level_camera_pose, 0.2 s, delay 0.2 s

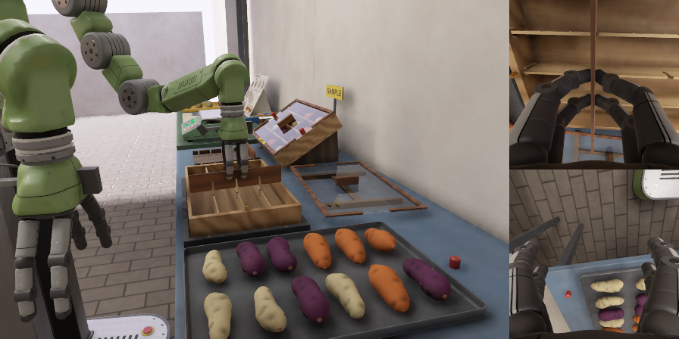R -244 253 395, 0 100 0, -8 0 100, 126, tips 18 -74 147, 18 74 147, -18 74 147, -18 -74 147. L -60 291 870, 0 100 -5, -20 4 98, 0, tips 18 5 145, 18 -8 146, -18 -7 146, -18 6 145. Base. Camera 398, -1 31 95, 100 4 0
R439563349500600500492500600126t500500500i500500500m500500500r500500500 L485573468500600495480504598000t500500500i500500500m500500500r500500500 B500500500

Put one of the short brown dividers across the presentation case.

L485575468500600496481504598000t500466474i500550451m500549453r500453456
